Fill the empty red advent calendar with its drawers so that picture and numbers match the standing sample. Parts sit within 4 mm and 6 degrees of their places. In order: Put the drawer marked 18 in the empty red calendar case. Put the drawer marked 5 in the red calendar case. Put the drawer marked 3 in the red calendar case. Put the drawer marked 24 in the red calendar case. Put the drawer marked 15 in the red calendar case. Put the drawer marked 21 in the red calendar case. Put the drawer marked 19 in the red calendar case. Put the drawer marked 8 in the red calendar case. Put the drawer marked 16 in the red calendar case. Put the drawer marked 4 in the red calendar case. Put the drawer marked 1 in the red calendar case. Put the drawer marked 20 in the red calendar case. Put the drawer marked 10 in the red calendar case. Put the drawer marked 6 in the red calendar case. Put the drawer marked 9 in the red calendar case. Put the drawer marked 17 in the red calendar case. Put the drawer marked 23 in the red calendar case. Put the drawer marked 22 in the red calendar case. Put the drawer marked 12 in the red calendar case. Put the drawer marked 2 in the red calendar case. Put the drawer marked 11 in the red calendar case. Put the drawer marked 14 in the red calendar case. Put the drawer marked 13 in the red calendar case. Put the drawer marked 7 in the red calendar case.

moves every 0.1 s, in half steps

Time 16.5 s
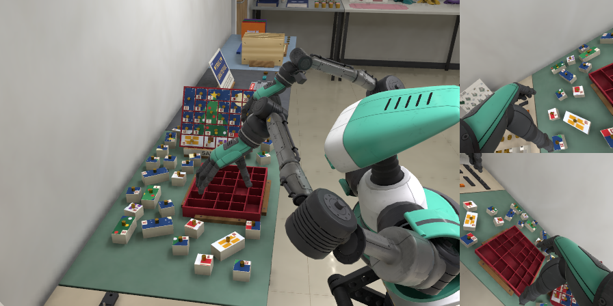C527 R524633569501600500400501493096t515488623i521606624m504606625r487607622l472604602e624617592 L495637486499600500600501506096t515512623i521394624m504394625r487393622l472396602e537609406

hold
Lm500502500
Li498500500m500519499r500511501l500502501
Li496500500m500544485r500542494l502524507
Li495500500m502554462r502563467l506554496
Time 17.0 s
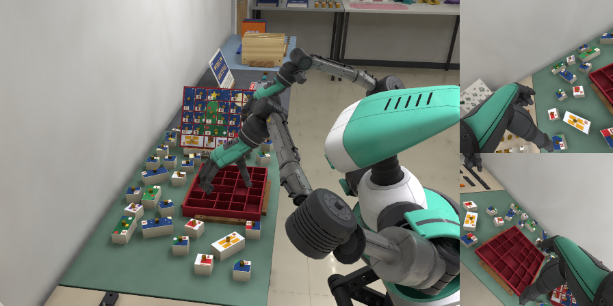C527 R524633569501600500400501493096t515488623i521606624m504606625r487607622l472604602e624617592 L495637486499600500600501507085t515512623i518394624m504430616r487425619l473413608e537609406

Lm502539457r503549448l507560468
Li498500500m502516471l504536455
Ll501509466
Lm500501494l500499488
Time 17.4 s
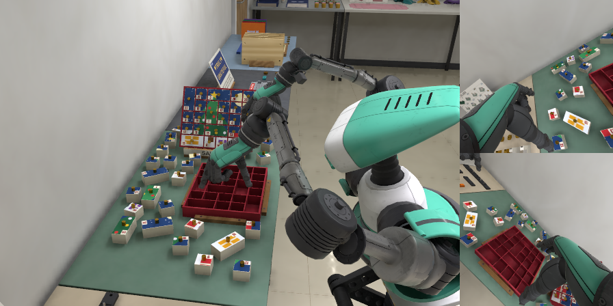C527 R524633569501600500400501493096t515488623i521606624m504606625r487607622l472604602e624617592 L495637486499600500600501507072t515512623i515395624m506457579r490461571l478462564e537609406

Lm500500495r500499495l501500495
Rm500498500 Ll501500496
Ri498500500m500481499r500489501l500498501 Ll500499497
Ri496500500m500456485r500458494l502476507
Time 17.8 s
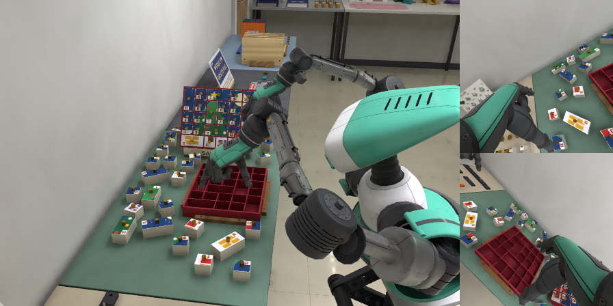C527 R524633569501600500400501493096t515488623i520606624m504592625r487598623l472602604e624617592 L495637486499600500600501507072t515512623i515394624m506457574r490460566l479461560e537609406

Ri495500500m502446462r502437467l506446496
Rm502461457r503451448l507440467
Ri498500500m502484471l505464455
Rl501491466
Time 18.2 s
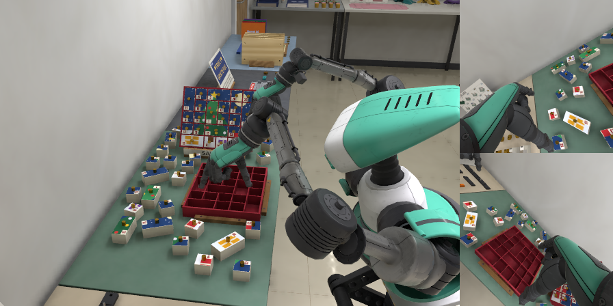C527 R524633569501600500400501493071t515488623i516605624m506544580r490539572l479537569e624617592 L495637486499600500600501507072t515512623i515394624m506457574r490460566l479461560e537609406

Rm500499494l500501485
Rm500500495r500501495
R502492500e496504508 L502492500e494506502
R504476500500500502500r500500498e489504522 L504476500500500502500e488512507
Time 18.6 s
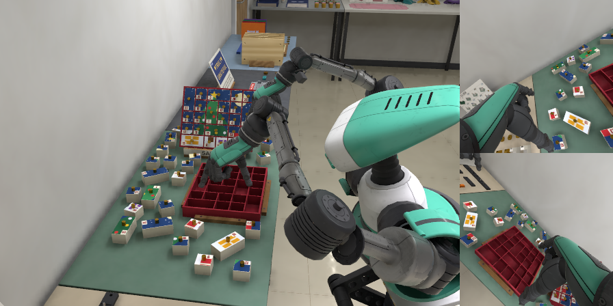C527 R525632569501600500400501493072t515488623i515606624m506544574r490540567l479539560e623617592 L495636486499600500600501507072t515512623i515394624m506457574r490460566l478461560e537609406

R506460500r500500499e485492529 L506458500e485510513
R506448500e483478529 L506446502e491502518
R504450500e483470523 L504450500e495494518
R500460500e487468517 L500460500e499492514
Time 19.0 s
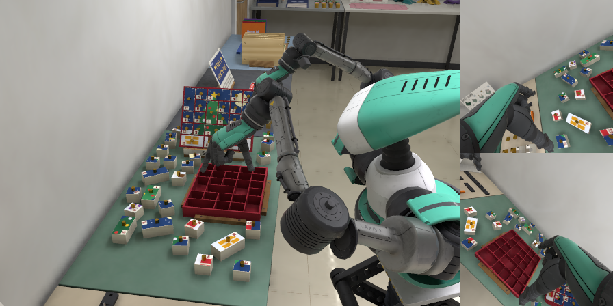C527 R526621569500600500400500493072t515488623i515606624m506544574r490540566l479539560e620613598 L496624486498600500600502507072t515512623i515394624m506457574r490460566l478461560e535610409

R498464500e491466516 L498464500e501490512
R496462500e491462514 L498464500e503488512
R498462500e489462514 L498464500e503492514
R498472498e493464512 L498474500e501500516
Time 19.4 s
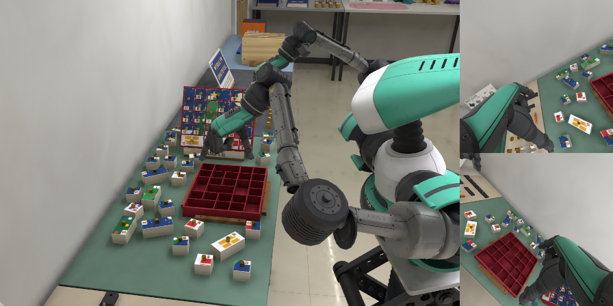C527 R525613569500600500400500493072t515488623i515606624m506544574r490540566l479539560e617606601 L495616486499600500600501507072t515512623i515394624m506457574r490460566l478461560e535607412

R496488500500500498500e498474508 L496490500e499514516
R496500500 L496502500500500498500e495524514
Le496518510
L498500500
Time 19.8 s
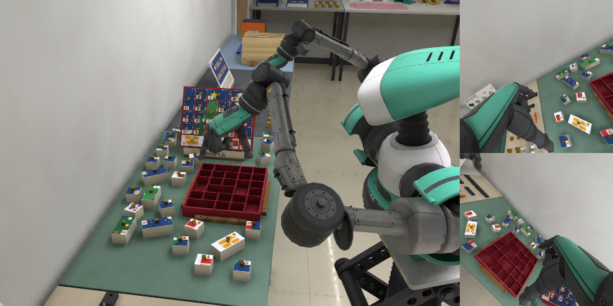C527 R524613569501600500400501493072t515488623i515606624m506544574r490540566l479539560e617603602 L495617486500600501600500507072t515512623i515394624m506457574r490460566l478461560e535611415

hold
hold
B502499498
B509496491
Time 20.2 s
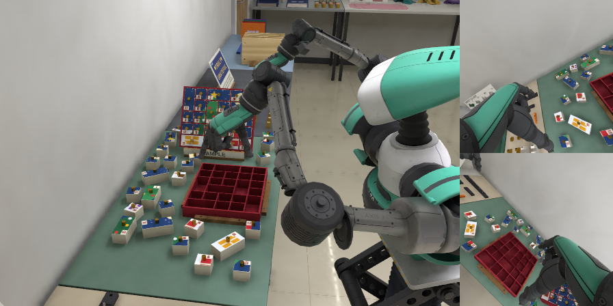C527 R525612569501600500400501493072t515488623i515606624m506544574r490540566l479539560e617602602 L495616486500600501600500507072t515512623i515394624m506457574r490460566l478461560e535611415

B517493483
R492502504 B525490475
B531487470
B535485466
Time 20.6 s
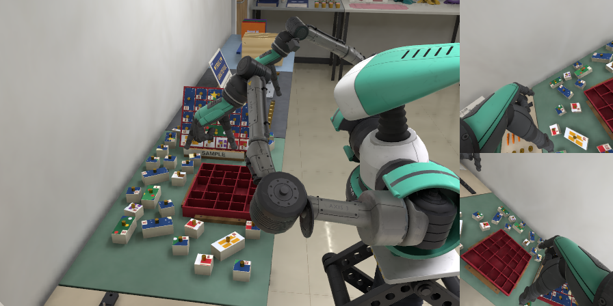C527 R520612581501600500400501501072t515488623i515606624m506544574r490540566l479539560e615602606 L483616501500600501600500498072t515512623i515394624m506457574r490460566l478461560e520611425

B536484464
B534484465
B531486468
B526489474
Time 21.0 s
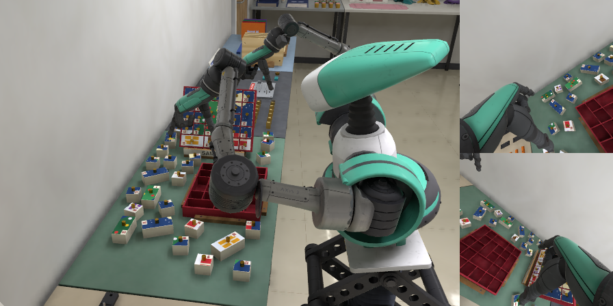C527 R516613595501600500401501510072t515488623i515606624m506544574r490540566l479539560e613602611 L472617519500600500599500489072t515512623i515394624m506457574r490460566l478461560e500611441

B519492481
B511496489
hold
hold
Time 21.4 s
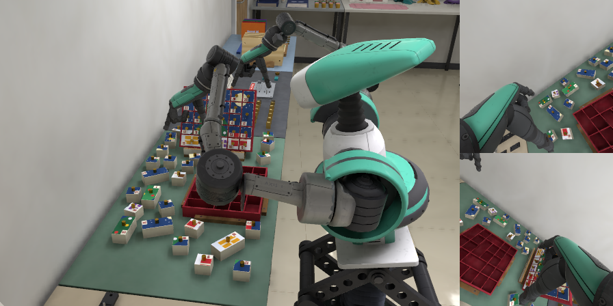C527 R515612600501600500401501514072t515488623i515606624m506544574r490540566l479539560e612602613 L468617526500600500599500485072t515512623i515394624m506457574r490460566l478461560e493611448

hold
hold
hold
hold
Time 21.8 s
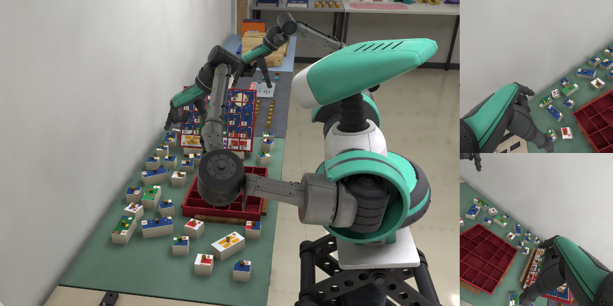C527 R515612600501600500401501514072t515488623i515606624m506544574r490540566l479539560e613602613 L469616526500600500599500485072t515512623i515394624m506457574r490460566l478461560e493611447

hold
R502498498
hold
hold
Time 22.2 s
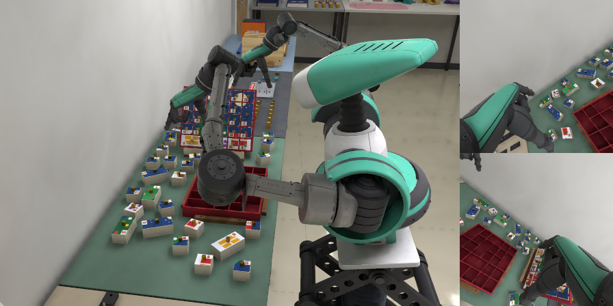C527 R515612600501600500401501514072t515488623i515606624m506544574r490540566l479539560e612602613 L469616526500600501599500486072t515512623i515394624m506457574r490460566l478461560e493611447

R506514500504506504500t500505501i500496501 L498514492500498500500t500495501i500504501e499498484
R510532504512512509500t500510502i500490502 L497534482500496500500t500490502i500510502e498498466
R495552526523522515500t500512501i500488501 L496562464500492500500t500488501i500512501e499496440
R470564549533532521500t500512500i500487500 L492588450500488500500t500488500i500513500e504488420
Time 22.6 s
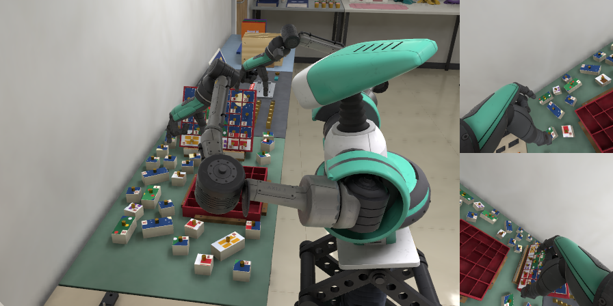C527 R514621605493599512404490526054t515499625i515593626m506543574r490540566l479539560e619602609 L468626520499600500599501490054t515501625i515407626m506457574r490460566l478461560e493610440

R441558569541540522500t500510500i500489500 L489610439500484500500t500490500i500511500e506504418
R418544580547542522500t500511500i500488500e435474529 L487620437500484498500t500489500i500512500e505534426
R402536584551542520500t500512500i500488500e387504557 L485624437500484498500t500488500i500512500e505554436
R400530582551540516500t500510500i500488500e359552570 L487620439500484500500t500490500i500512500e509558442
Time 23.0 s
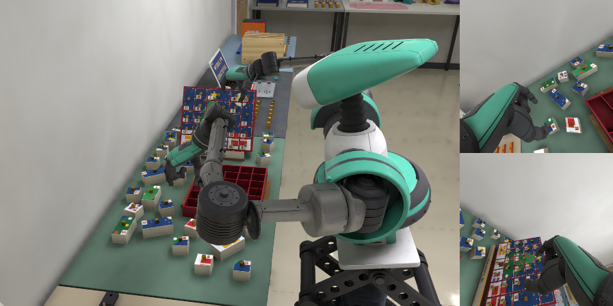C527 R496630623489587548418465545032t515514625i515578625m506543574r490540566l479539560e608598614 L465652507499600501600501502032t515486625i515422625m506457574r490460566l478461560e494616424

R417524568544534512500t500509500i500488500e365594562 L490602450500486500500t500491500i500512500e510548454
R437518555536528510500t500509500i500489500 L494580460500490500500t500491500i500512500e512536466
R452516550532526505500t500509500i500494500 L498570466498492500500t500491500i500505500e511530470
R462516542526522503500t500503500i500498500 L497560472498494500500t500497500e509524478
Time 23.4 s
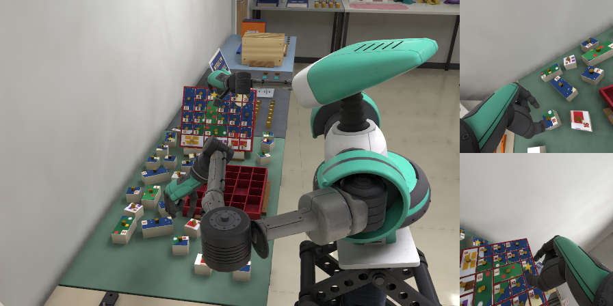C527 R483633635496572569430449549016t515524625i516566626m506543574r490540566l479539560e582624623 L464670498499600500600501510016t515476625i516434626m506457574r490460566l478461560e496625415

R469516531520518501500t500504499i500494499m500500499r500501499l500501498 L495548478500494500500t500496499i500506499m500500499r500500499l500500499
R479508517512510501500t500503500i500498500m500500501r500501500l500501499 L499528486t500497500i500503500m500500501r499500500l501500500
Rt500503499i500498499m500500501 Lt500497499i500502499m500500501r499500500
Rt500505499i500496499m500500498r500500498l501500499 Lt500495499i500503499m500500498r500500498l500500498
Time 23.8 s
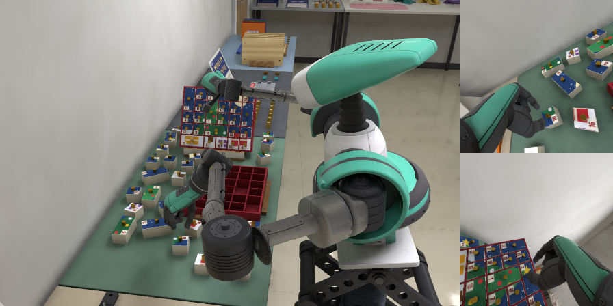C527 R479634639500567574433445549011t515528624i516563625m506543574r490541566l478539559e574635621 L463675496499600501599501512010t515472624i516437625m506457574r490460566l479461559e497628413

Rt499502500i499501500m500501500r500499500l500500501 Lt499498500i499499500m500499500r501500500l500501500
Rt500502500i500498500m500500499l500499500 Lt500498500i500502500m500500499l500501500
Rt500503500i500498500m500500498r500500498l500500498 Lt500498500i500503500m500500498r500499498l500500499
Rt500500501i500502500m500500501r500500501l501500500 Lt500500501i500498500m500500501r500500501l500500501
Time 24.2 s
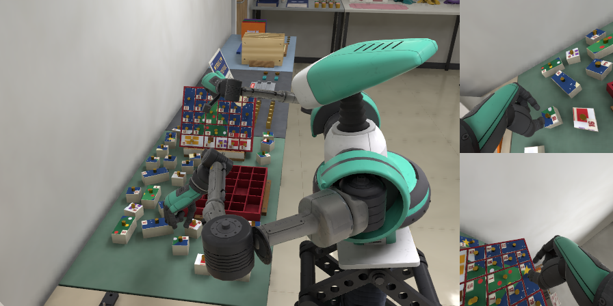C527 R480634639500567574433445549007t515530624i516561625m506544573r490540565l479539558e574635621 L463675496499600500599501512007t515470624i516439625m506456573r490460565l479461559e497628413

Rl500500501
Rt500498500 Lt500501500
hold
R500500500 L500504500
L498512500
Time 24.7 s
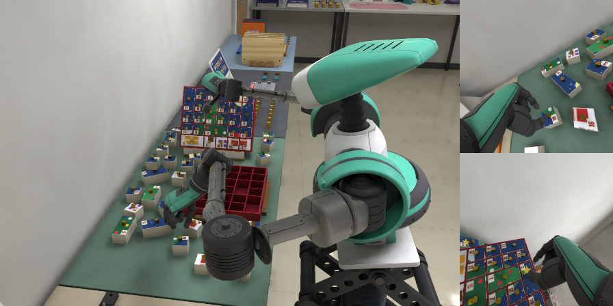C527 R480634639500567574433445549010t515529624i515564625m506544574r490540566l478539559e574635621 L463676496499600500599501511009t515470624i515436625m506456574r490460566l478461560e497628413

L496524502
L496534502
L498536500
L500534498
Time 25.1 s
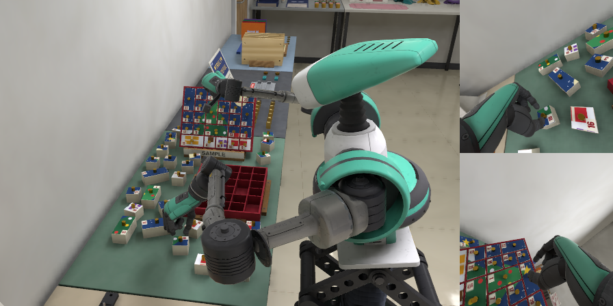C527 R480634639500567574433445549010t515529624i515564625m506544574r490540566l478539559e574635621 L462682496499600500599501511009t515470624i515436625m506456574r490460566l478461560e498631413

L500526500
L500512500
hold
hold
hold
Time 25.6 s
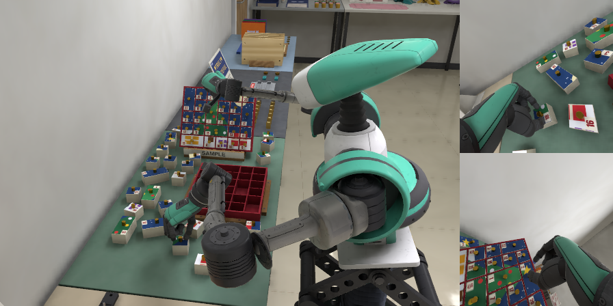C527 R480634639500567574433445549010t515529624i515564625m506544574r490540566l478539559e574635621 L462686496499600500599501512009t515470624i515436625m506456574r490460566l478461560e498633413

hold
Lt500496500i500502500
Lt500495500i500503500
hold
Lt500496500i500503500
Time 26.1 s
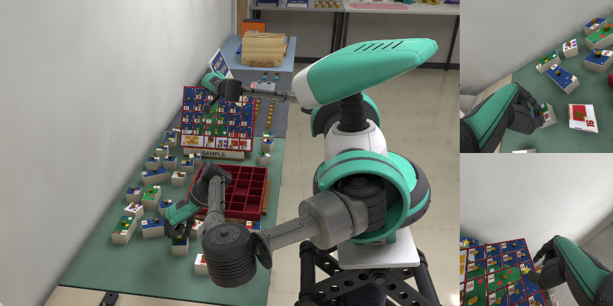C527 R480634639500567574433445549010t515529624i515564625m506544574r490540566l478539559e574635621 L462686496499600500599501512004t515466624i516438625m506456574r490460566l478461560e498633413

Lt500496500i500503500
Lt500496500i500503500
Lt500499500i500501500
Lt500497499i500503499m500500498r500500498l501499498
R496502500498500500500 L500494500m500500497r500500497l501500497
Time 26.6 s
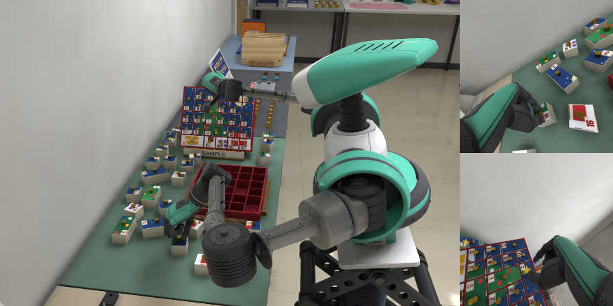C527 R480634639500567574433445549010t515529624i515564625m506544574r490540566l478539559e574635621 L462686496499600500599501512001t515464625i515440625m506456574r490460566l478461560e498633413

R484512501492496500500 L500482500t500495499i501505499m500500497l501500497
R464528502482490499500e488510497 L500464500m500500497r500500497l500500498e496480500
R440548505470480499500 L500448500m500500497l500499498e496472500
R416566508458474496500 L502438504500502500500m500500497r499499498e496472500
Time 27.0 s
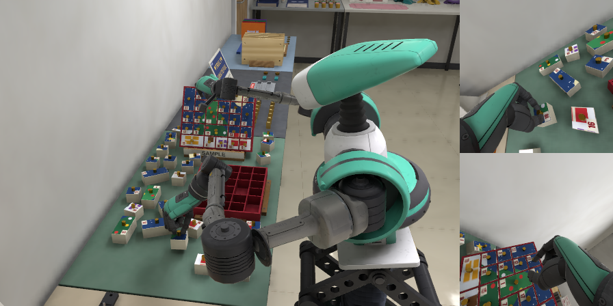C527 R472641639495576565428452551010t515529624i515564625m506544574r490540566l478539559e571638620 L462679496499600501599501511001t515464625i516440625m506456570r491460562l479461556e497629413

R401576510450470494500 L507438512498510502500e496472504
R393584509448468492500 L517450527498524502500
R391586511448466488500 L528468547498544502500
R397584509453468486500 L535486558498556504500
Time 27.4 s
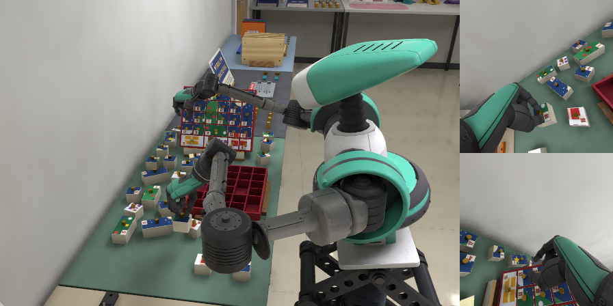C527 R449659640492595530414478547010t515529624i515564625m506544574r490540566l478539559e555646614 L466668502498600499600502493001t515464625i516440625m506456568r490459561l479460555e496624414

R414572506462474488500 L535496558498554506500
R430562505470480491500 L534500554498550504500
R442552505476482491500 L536500554500552504500e497496512
R454544504482486493500 L543498564502562506500e497496512
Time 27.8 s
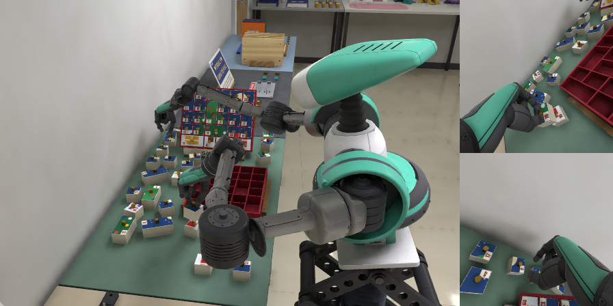C527 R434672640497600507407495536010t515529624i515564625m506544574r490540566l478539559e535642603 L472668513494600498591505459001t515464625i516440625m506456568r490459561l479460555e495624417

R470530501488492495500 L549498572502570508500e495500518
R486516499494496498500 L551500576502574506500e493504524
L549500576502574506500t501495498r500499499l500500499e493504528
L547500576504574506500e493504532
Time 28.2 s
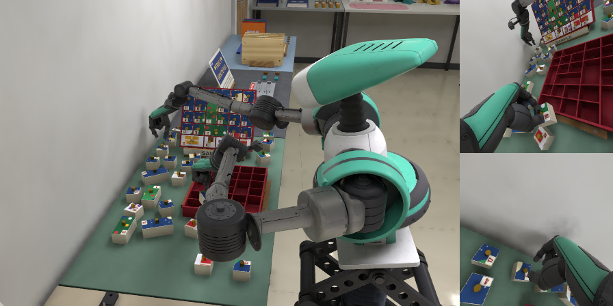C527 R429677640501600499405501531010t515529624i515564625m506544574r490540566l478539559e527636597 L483668531488599503552509415000t515464625i516440625m506456568r490459561l479460555e494624423

L547500574506572506500e492506536
L543504568506566504500e492508540
L535510558506556502500e494512538
L524518541506540502500e497516528
